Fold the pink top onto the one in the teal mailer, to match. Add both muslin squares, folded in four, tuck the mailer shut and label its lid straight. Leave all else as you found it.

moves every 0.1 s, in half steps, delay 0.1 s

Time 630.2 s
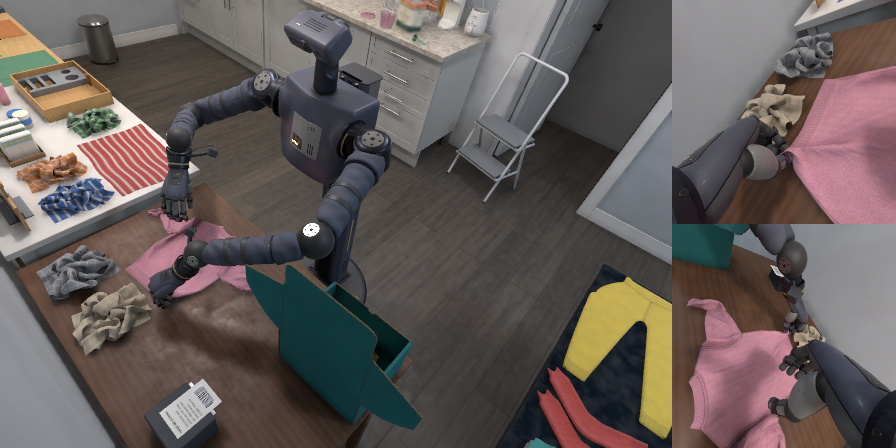C545 R404727479505600500496500400044t515518625i521576626m504576625r487576622l472579609e387704578 L403755420499600505596500527000t517451622i519436625m505455624r487449622l472447610e504684420

R515510486499486503500t500502500i500498500m500498500r500498500l500498500e505498488
R531520473498472505500
R538524469497466508500
R538526469496466506500
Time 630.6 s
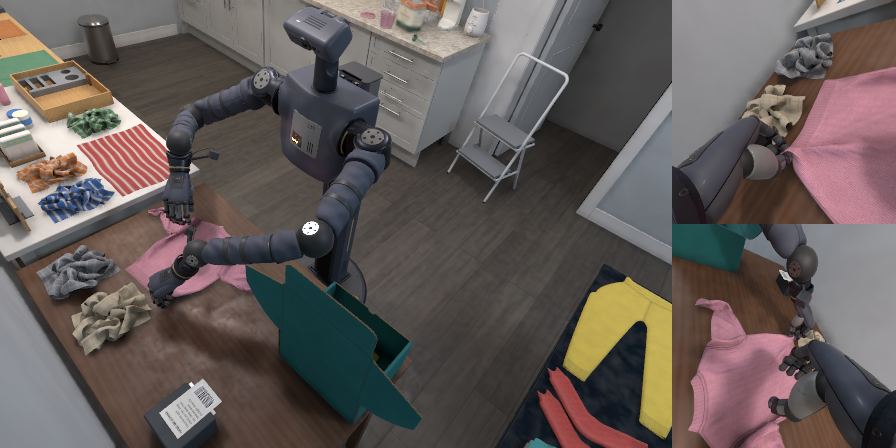C545 R407729476504600500506499400041t515519625i521575626m504575625r487575622l472578609e387704575 L403754420498600505596500527000t517451622i519436625m505455624r487449622l472447610e504682420

R536524469496468506500
R537524470496468506500
R537522470496468506500
R537522470496468506500
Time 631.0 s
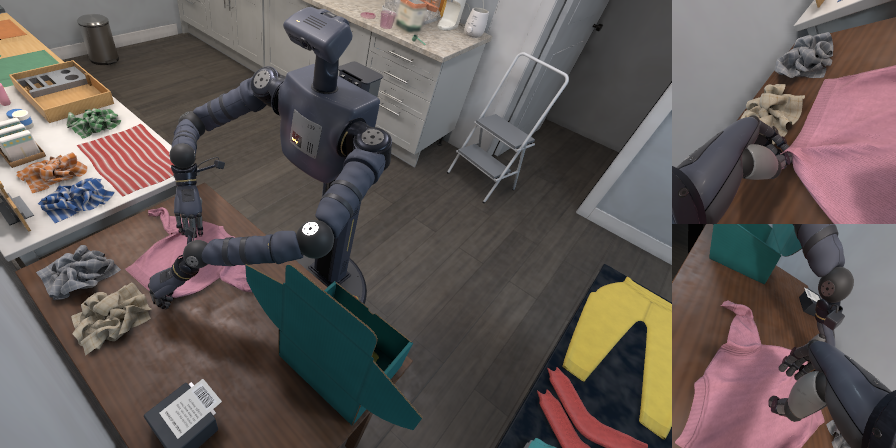C545 R416735468498600497534498406040t515520625i521574625m504574625r487575622l472577609e389708565 L403755420499600505596500527000t517451622i519436625m505455624r487449622l472447610e504683420

R537524470496468506500
R537524470496466506500
R537522470496466506500
R538522469496468506500
